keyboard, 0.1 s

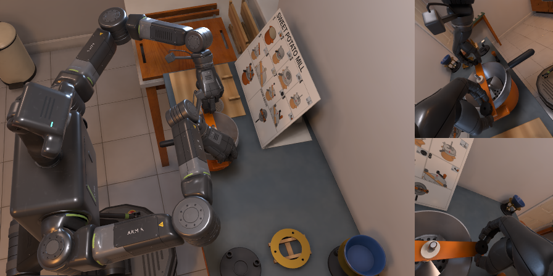R 50 1029 559, 3 100 0, 96 -3 -27, 29, tips 15 25 124, 23 68 125, 6 68 125, -9 41 58, -22 41 53. L 4 1029 749, 2 100 -3, -32 3 95, 28, tips 16 -25 124, 24 -69 125, 6 -69 125, -10 -41 58, -22 -41 52. Base. Camera 1182, 1 86 52, 100 -1 0

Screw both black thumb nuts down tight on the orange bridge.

R> q5 z2 little -1 1 1 L> s1 q6 index 0 -1 0 middle 0 -1 0
